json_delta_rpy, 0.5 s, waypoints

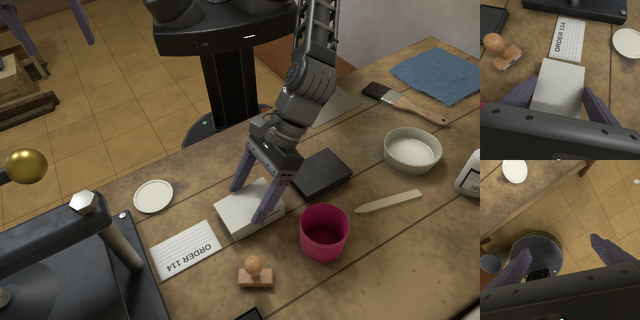R 431 -366 280, 0 0 -100, 0 -100 0, 110. L 746 -51 46, 26 -53 -80, -94 -33 -9, 84. Camera 1121 -68 601, -66 3 -75, 16 98 -10

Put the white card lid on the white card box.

{"right": {"position": {"x": -0.4, "y": 0.0, "z": 0.3}, "rotation": {"roll": -0.1, "pitch": -0.1, "yaw": 0.0}}, "left": {"position": {"x": 2.6, "y": 3.3, "z": -6.0}, "rotation": {"roll": -3.8, "pitch": 2.5, "yaw": -0.2}, "grip": 0.74}}
